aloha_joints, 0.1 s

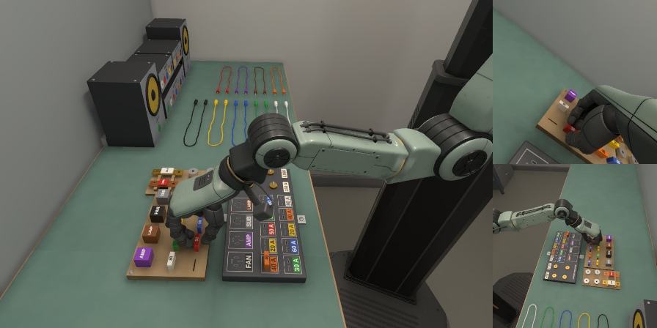R joints 57 13 92 -7 -65 11, 404 -507 44, 2 -5 -100, 39 -92 5, 14, tips 19 40 149, 31 73 150, 8 73 149, -13 48 80. Torso joints 754. Base. Camera 692 -286 525, -72 -29 -63, -39 92 2
[0.995, 0.220, 1.600, -0.124, -1.134, 0.192, 0.12, 0.019, 0.040, 0.149, 0.031, 0.073, 0.150, 0.008, 0.073, 0.149, -0.013, 0.048, 0.080, 0.754, 0.000, 0.000, 0.000]

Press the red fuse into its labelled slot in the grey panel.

[0.995, 0.217, 1.583, -0.125, -1.112, 0.195, 0.13, 0.019, 0.040, 0.149, 0.031, 0.073, 0.150, 0.008, 0.073, 0.149, -0.013, 0.048, 0.080, 0.754, 0.000, 0.000, 0.000]
